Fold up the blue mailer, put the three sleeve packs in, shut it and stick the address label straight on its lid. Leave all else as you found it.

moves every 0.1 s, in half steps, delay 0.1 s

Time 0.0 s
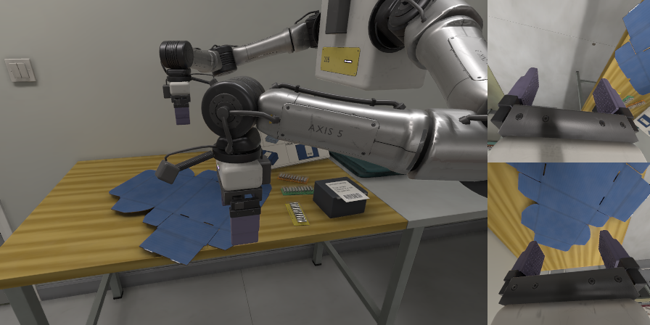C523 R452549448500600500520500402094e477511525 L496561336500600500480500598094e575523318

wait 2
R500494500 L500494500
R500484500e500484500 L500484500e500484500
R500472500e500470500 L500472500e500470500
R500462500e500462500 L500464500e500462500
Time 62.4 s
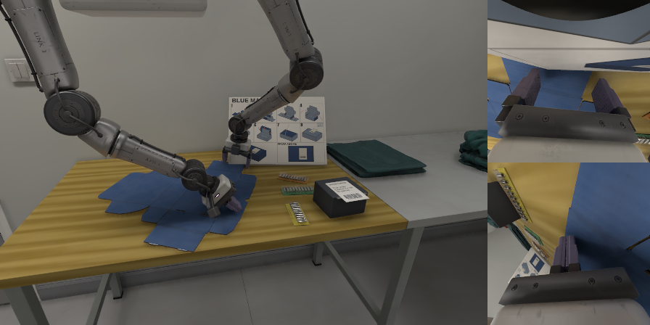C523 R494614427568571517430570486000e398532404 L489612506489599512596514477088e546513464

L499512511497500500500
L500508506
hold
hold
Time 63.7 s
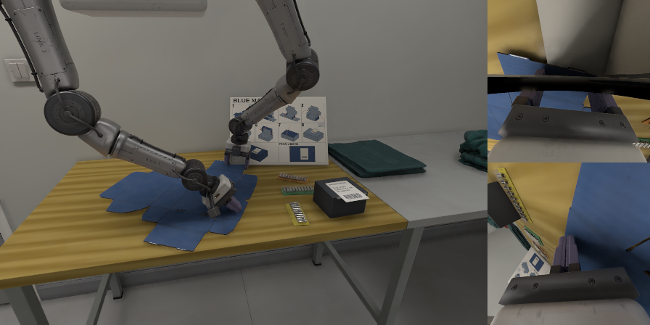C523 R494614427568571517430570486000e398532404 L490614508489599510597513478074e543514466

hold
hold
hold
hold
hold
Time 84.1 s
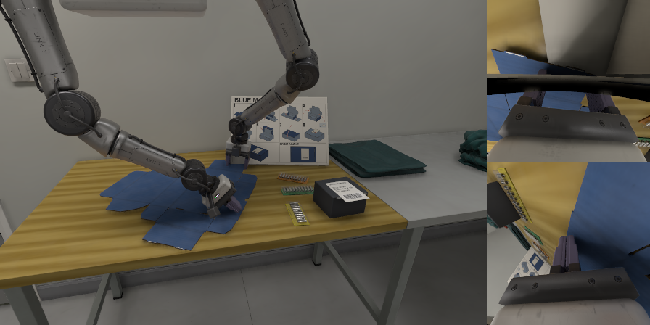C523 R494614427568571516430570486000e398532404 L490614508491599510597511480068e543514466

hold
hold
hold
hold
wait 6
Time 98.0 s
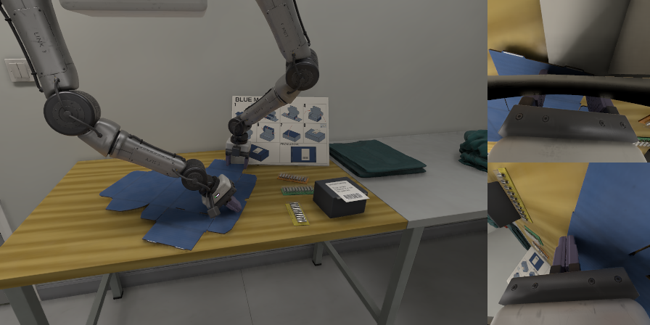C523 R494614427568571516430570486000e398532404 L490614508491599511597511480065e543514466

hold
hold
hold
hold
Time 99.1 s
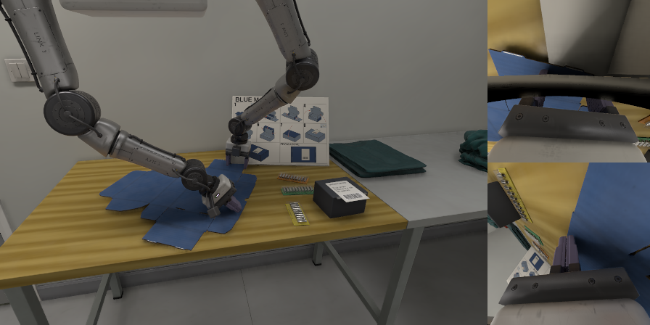C523 R494614427568571516430570486000e398532404 L490614508491599510597511480064e543514467

hold
hold
hold
hold
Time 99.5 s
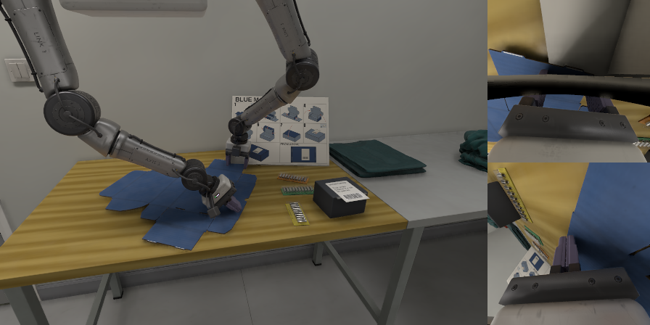C523 R494614427568571516430570486000e398532405 L490614508491599510597511480064e543514466

hold
hold
hold
hold
hold
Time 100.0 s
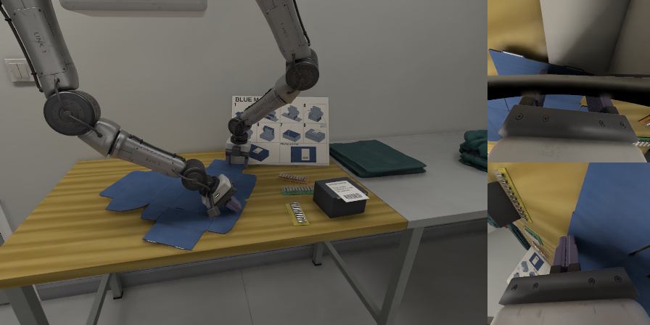C523 R494614427568571516430570486000e398532404 L490614508491599510597511480064e543514467

hold
hold
hold
hold
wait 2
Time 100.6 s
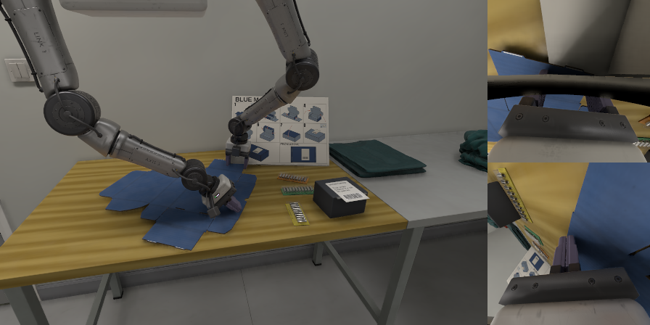C523 R494614427568571516430570486000e398532405 L490614508491599510597511480064e543514466

hold
hold
hold
hold
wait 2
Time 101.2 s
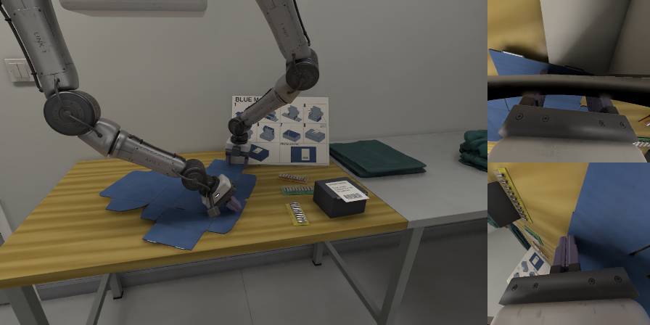C523 R494614427568571516430570486000e398532404 L490614508491599510597511480064e543514466

hold
hold
hold
hold
hold
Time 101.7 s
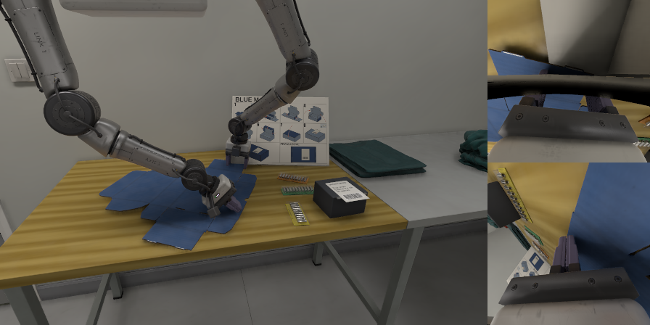C523 R494614427568571516430570486000e398532405 L490614508491599510597511480064e543514466

hold
hold
hold
hold
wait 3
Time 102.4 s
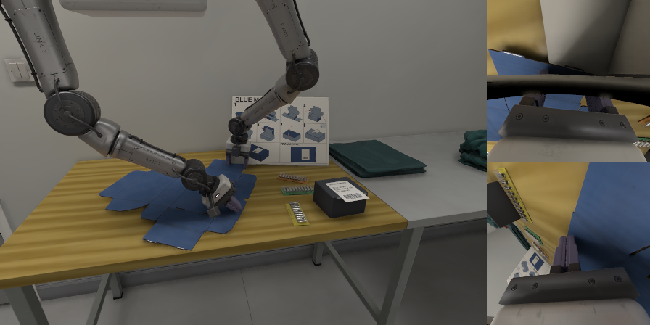C523 R494614427568571516430570486000e398532405 L490614508491599510597511480064e543514466

hold
hold
hold
hold
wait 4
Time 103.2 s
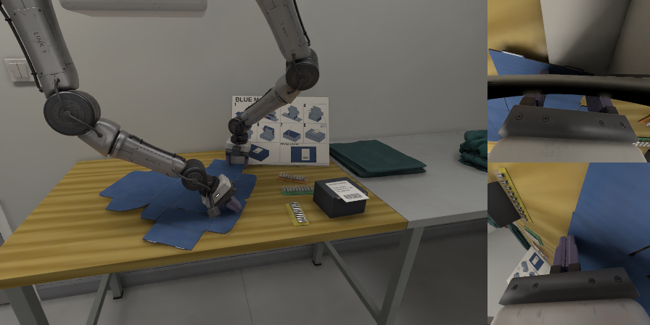C523 R494614427568571516430570486000e398532405 L490614508491599510597511480064e543514467

hold
hold
hold
hold
hold
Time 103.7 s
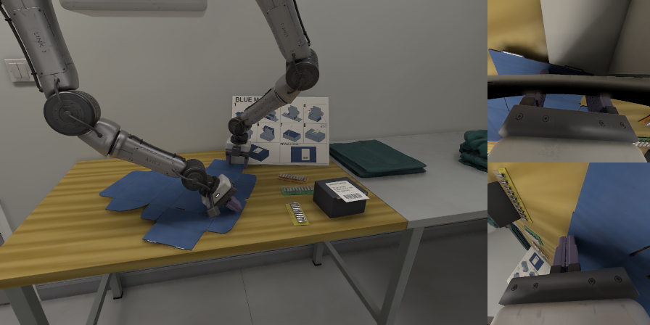C523 R494614427568571516430570486000e398532404 L490614508491599510597511480063e543514467

hold
hold
hold
hold
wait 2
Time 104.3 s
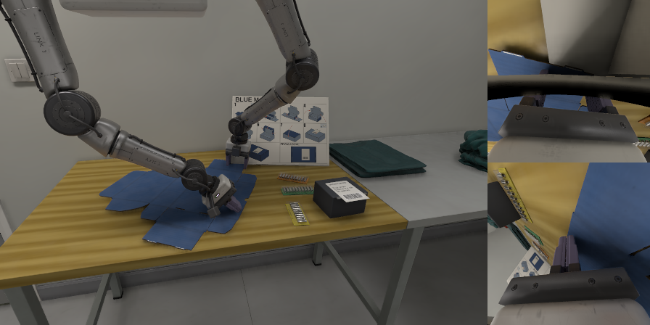C523 R494614427568571516430570486000e398532405 L490614508491599510597511480063e543514467

hold
hold
hold
hold
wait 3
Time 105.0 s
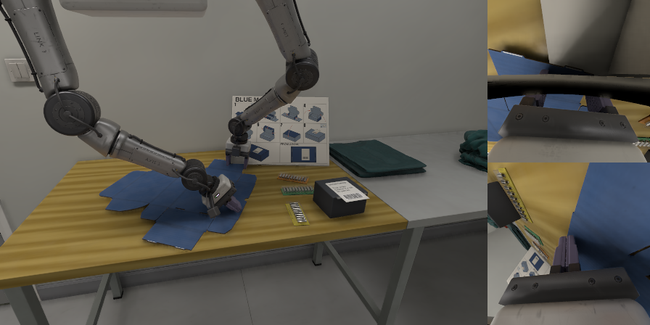C523 R494614427568571516430570486000e398532404 L490614508491599510597511480063e543514467

hold
hold
hold
hold
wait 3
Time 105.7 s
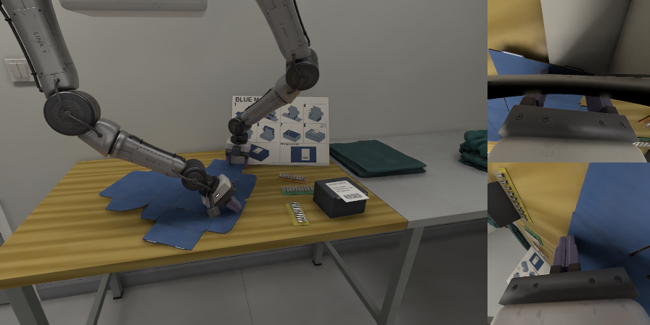C523 R494614427568571516430570486000e398532404 L490614508491599510597511480063e543514466

hold
hold
hold
hold
hold
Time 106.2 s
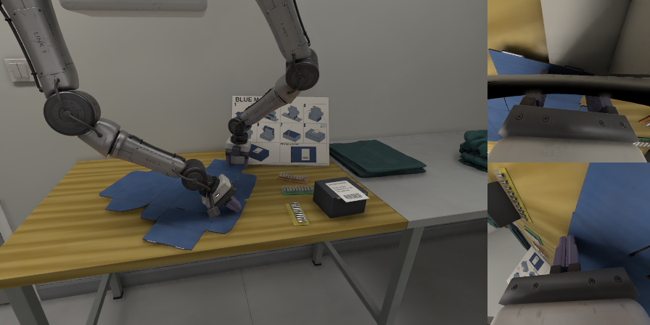C523 R494614427568571516430570486000e398532404 L490614508491599510597511480063e543514466

hold
hold
hold
hold
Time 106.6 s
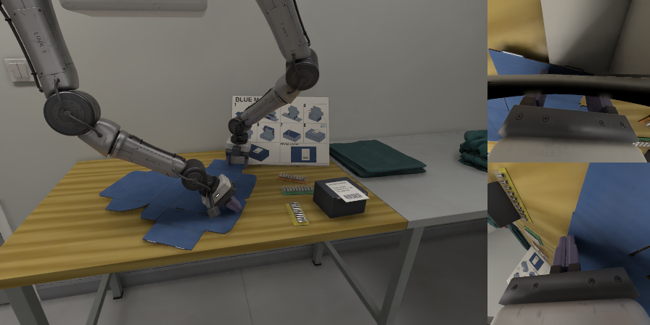C523 R494614427568571516430570486000e398532404 L490614508491599510597511480063e543514467

hold
hold
hold
hold
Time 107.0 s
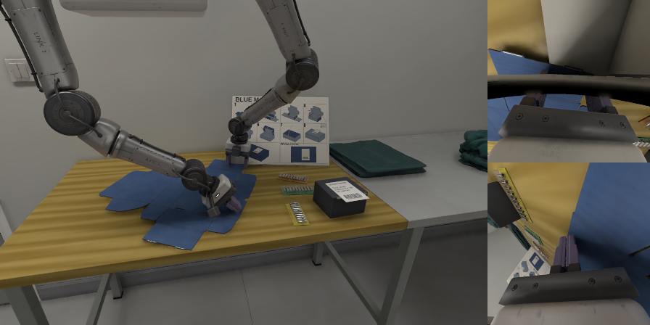C523 R494614427568571516430570486000e398532404 L490614508491599510597511480063e543514467

hold
hold
hold
hold
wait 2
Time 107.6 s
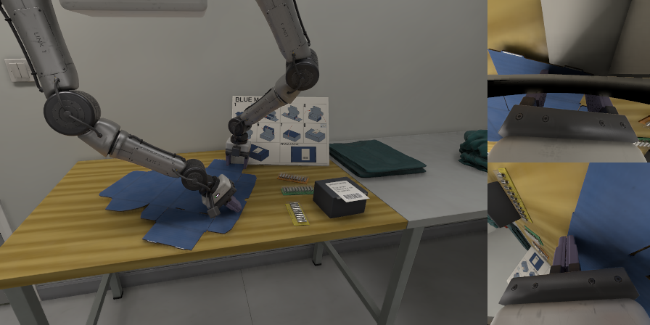C523 R494614427568571516430570486000e398532404 L490614508491599510597511480063e543514466

hold
hold
hold
hold
hold
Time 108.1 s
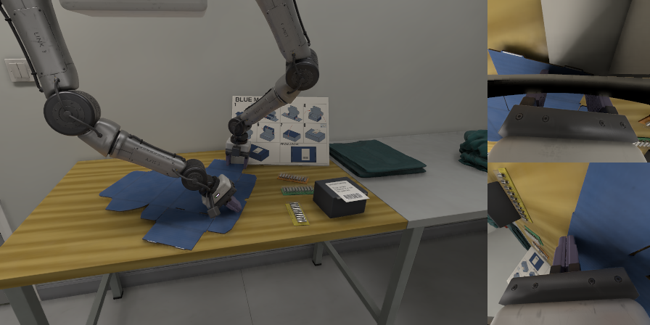C523 R494614427568571516430570486000e398532404 L490614508491599510597511480063e543514467

hold
hold
hold
hold
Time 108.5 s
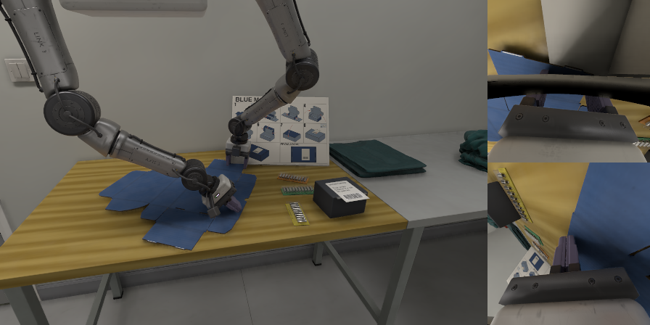C523 R494614427568571516430570486000e398532405 L490614508491599510597511480063e543514467

hold
hold
hold
hold
hold
